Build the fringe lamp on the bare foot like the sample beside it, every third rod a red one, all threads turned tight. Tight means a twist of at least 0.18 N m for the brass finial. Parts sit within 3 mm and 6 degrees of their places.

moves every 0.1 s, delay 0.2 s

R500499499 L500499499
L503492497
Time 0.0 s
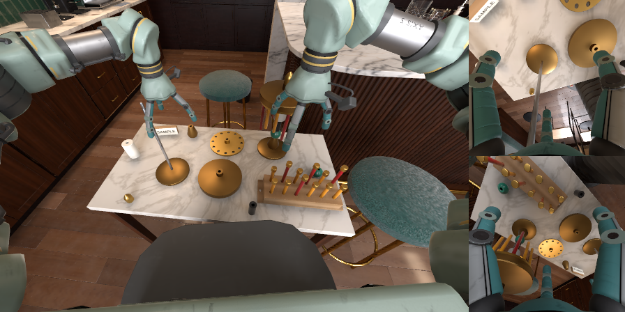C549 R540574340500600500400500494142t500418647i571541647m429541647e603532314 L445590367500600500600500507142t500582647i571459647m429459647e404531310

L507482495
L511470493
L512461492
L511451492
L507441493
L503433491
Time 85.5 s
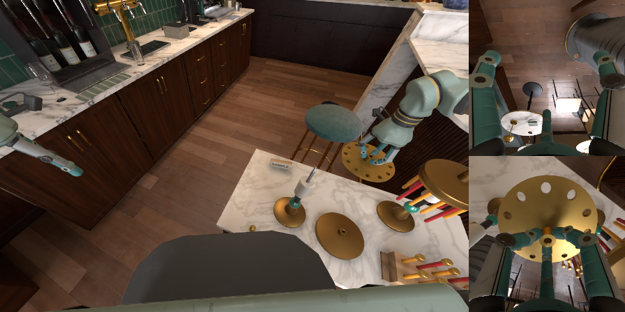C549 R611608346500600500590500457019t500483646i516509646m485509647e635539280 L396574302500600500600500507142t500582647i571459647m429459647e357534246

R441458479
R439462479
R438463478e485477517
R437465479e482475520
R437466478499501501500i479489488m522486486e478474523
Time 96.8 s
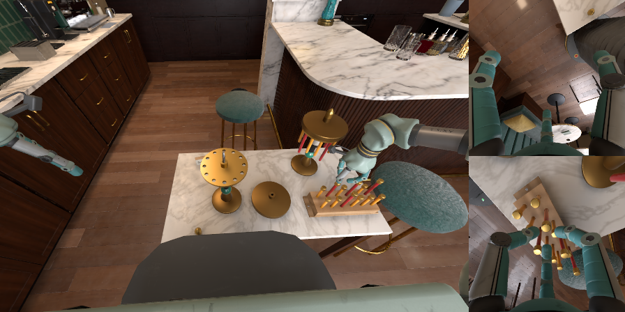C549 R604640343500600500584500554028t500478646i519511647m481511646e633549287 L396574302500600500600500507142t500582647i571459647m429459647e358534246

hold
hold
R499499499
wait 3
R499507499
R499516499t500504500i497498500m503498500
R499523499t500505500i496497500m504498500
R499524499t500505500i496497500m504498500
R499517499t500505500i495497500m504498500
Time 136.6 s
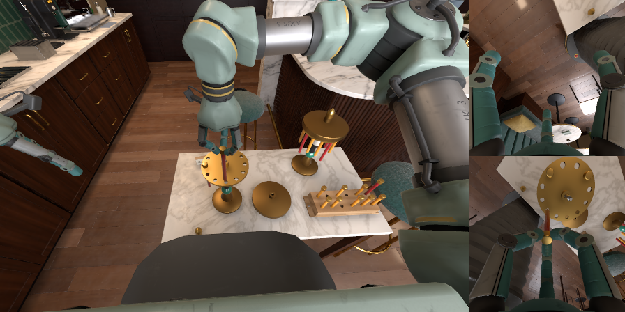C549 R493581327500600500592500539013t500486646i512507646m487508646e563521325 L397574302500600500600500507142t500582647i571459647m429459647e358534246

hold
hold
hold
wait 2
R502501498
R502502497
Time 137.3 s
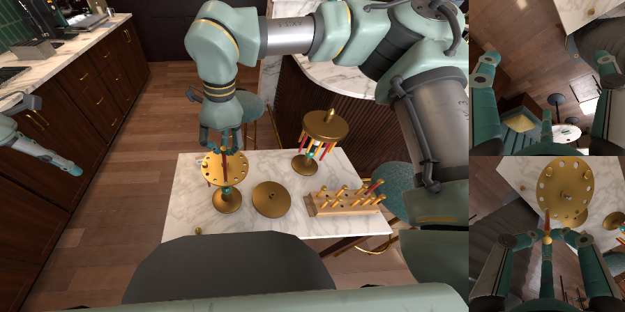C549 R493581327500600500592500539013t500486646i512507646m487508646e564521325 L396574302500600500600500507142t500582647i571459647m429459647e358534246

R501504496
R501505497
R501505497
R501505498
R501505499
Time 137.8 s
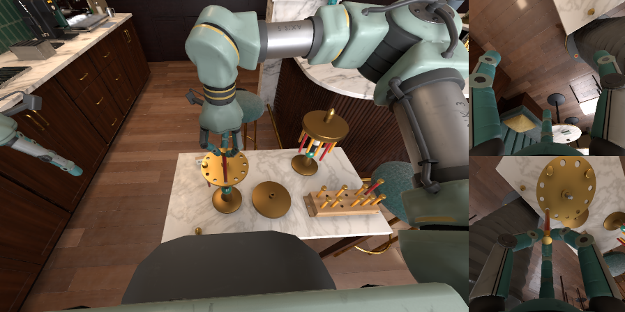C549 R493583326500600500592500539013t500486646i512507646m487508646e564523325 L396574302500600500600500507142t500582647i571459647m429459647e358534246

R501504499
hold
hold
hold
hold
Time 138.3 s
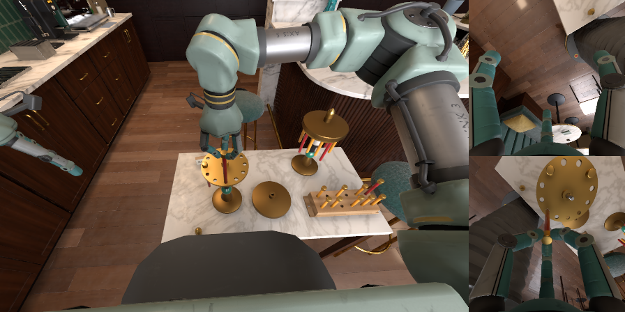C549 R493585326500600500592500539013t500486646i512507646m487508646e564524326 L397574302500600500600500507142t500582647i571459647m429459647e358534246

hold
hold
R501499498
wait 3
R501509499
R501521499
R502537499
R502547500
R502554500501500500500
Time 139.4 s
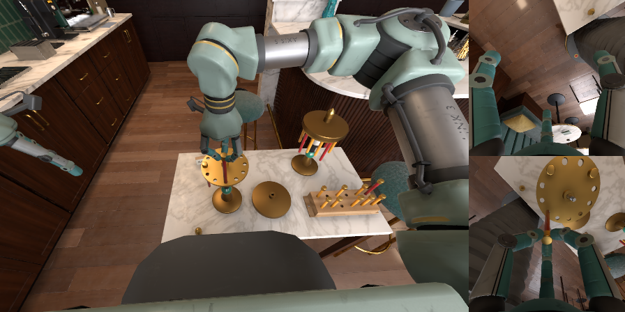C549 R493590326500600500592500539013t500486646i512507646m487508646e564527327 L397574302500600500600500507142t500582647i571459647m429459647e358534246

R502556500
R501553499
R501547499
R501536499
R501525499t500509496i489494494m512493493
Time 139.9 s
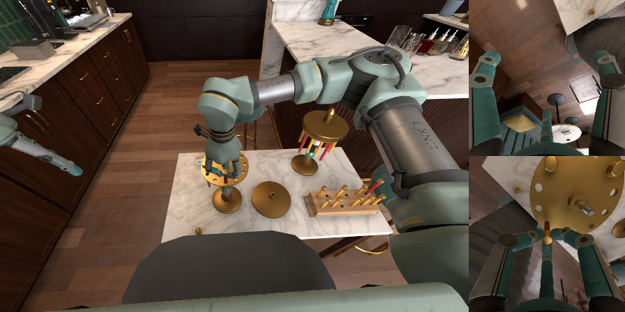C549 R493611326500600500592500539013t500486646i512507646m487508646e563541329 L397574302500600500600500507142t500582647i571459647m429459647e358534246

R501515499t500503499i496498498m504498498
Rt500499500i501500500m499500500
Rt500498500i502501500m498501500
Rt500497500i503502500m498501500
R501499499t500496500i503502500m497502500
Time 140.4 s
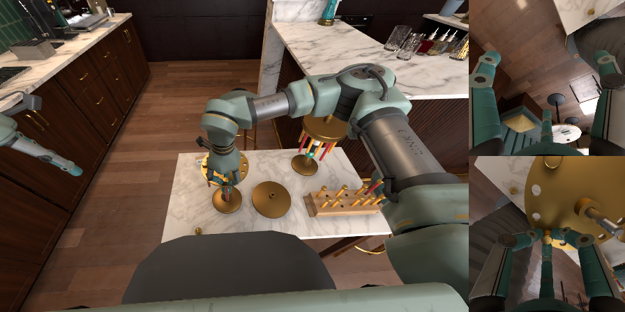C549 R493618326500600500592500539017t500484647i514508647m485509647e562545330 L397574302500600500600500507142t500582647i571459647m429459647e358534246

Rt500495500i504502500m497502500
hold
Ri502501500
hold
hold
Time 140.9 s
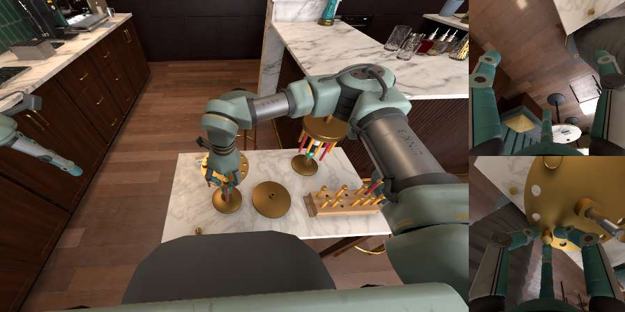C549 R493618327500600501592500539027t500478647i519511646m481511647e562545330 L397574302500600500600500507142t500582647i571459647m429459647e358534246

R501485499
R503471499
R510453500
R521445500t500499500i501501500m499500500
R539452503e538472490
R555468505
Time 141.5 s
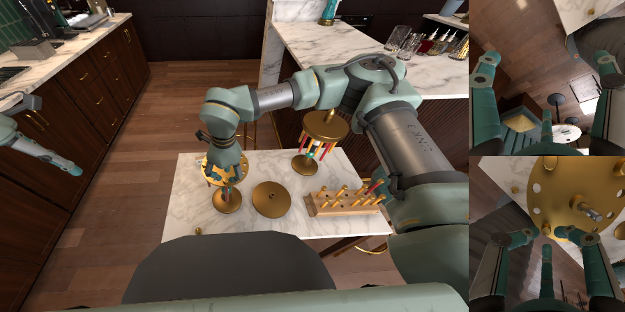C549 R495607327500600501592500539028t500478647i519511646m481511647e565538329 L397574302500600500600500507142t500582647i571459647m429459647e359534246

R567490506
R572505507
R573515507
R573518507
R572519506
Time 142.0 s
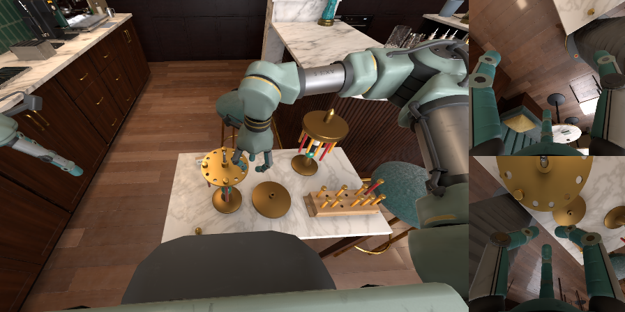C549 R518602330500600501592500539029t500477647i520511647m480511647e588535323 L396574302500600500600500507142t500582647i571459647m429459647e358534246

R572520506
R573520506
R573520507
R574520507
R573520507
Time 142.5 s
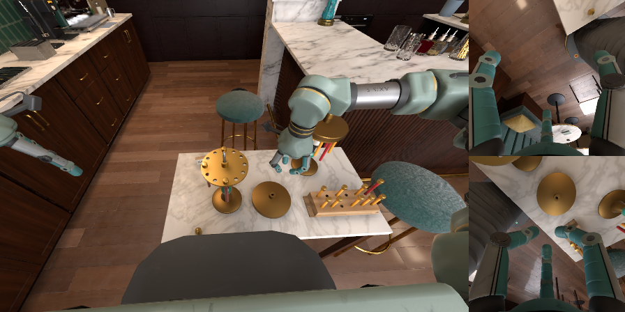C549 R546610333500600500592500539029t500477647i520512647m480511647e612539310 L396574302500600500600500507142t500582647i571459647m429459647e358534246

R573520507
R573520506
R573520507
R573520506
R572520507
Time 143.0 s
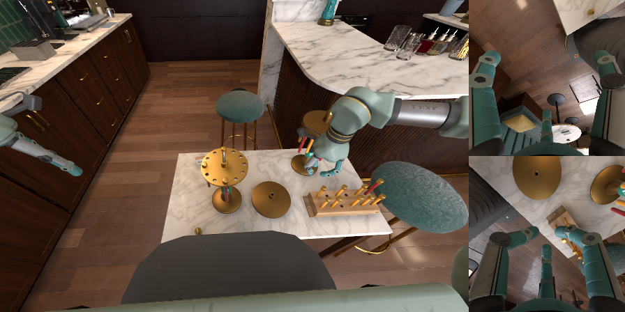C549 R574618337499600500592500539029t500477647i520512647m480511647e628544293 L396574302500600500600500507142t500582647i571459647m429459647e358534246

R572519507
R572519507
R573519507
R572520506
R572520507
